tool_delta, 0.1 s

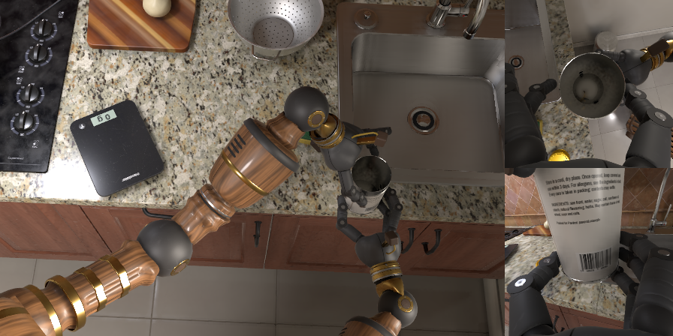R 260 1205 448, -22 0 98, 98 0 22, 70, tips 0 -44 145, 23 43 147, 0 44 147, -23 19 143. L 252 1107 462, 59 79 -18, -30 0 -96, 91, tips 0 56 145, 23 -95 135, 0 -52 147, -23 -95 135. Camera 1379, 2 92 39, 100 -2 0

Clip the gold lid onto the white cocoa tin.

R502498500500500500485t500533492i500474496m500473496r500500500 L500502496500500500499t500501500i500493494m500496500r500493494
